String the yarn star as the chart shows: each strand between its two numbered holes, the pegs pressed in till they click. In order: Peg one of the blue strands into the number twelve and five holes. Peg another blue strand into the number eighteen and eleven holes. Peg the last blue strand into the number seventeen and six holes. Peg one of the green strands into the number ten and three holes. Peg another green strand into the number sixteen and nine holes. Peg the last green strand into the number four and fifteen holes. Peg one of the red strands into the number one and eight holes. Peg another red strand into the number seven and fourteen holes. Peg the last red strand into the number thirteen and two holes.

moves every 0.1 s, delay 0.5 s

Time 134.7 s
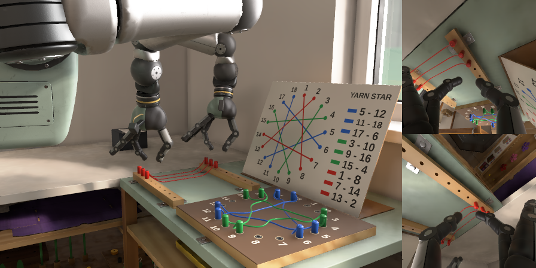C510 R465557492499597526403493523024t500478645i523601631m500520646r477601631e513472417 L513557524489596475599508485024t500522645i523397629m500480647r477397629e449461541

R500510498 L499510498
R499507499 L499507498
R499504499 L500503499
L500501499
hold
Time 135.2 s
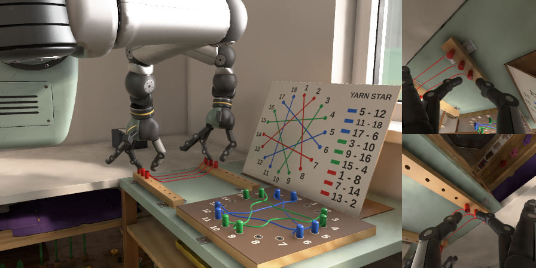C510 R462565497500596527403493525024t500478645i523601631m500520646r477601631e507477424 L512565525487596476598508480024t500522645i523397629m500480647r477397629e451465542

hold
hold
hold
hold
R500500498 L499498498
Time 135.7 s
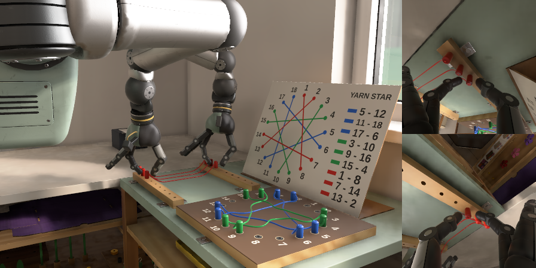C510 R462568497500596527403493524024t500478645i523601631m500520646r477601631e507479424 L512569525487596476598508480024t500522645i523397629m500480647r477397629e451467542

R500500497 L499498497
hold
hold
R500499499
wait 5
L500499499
hold
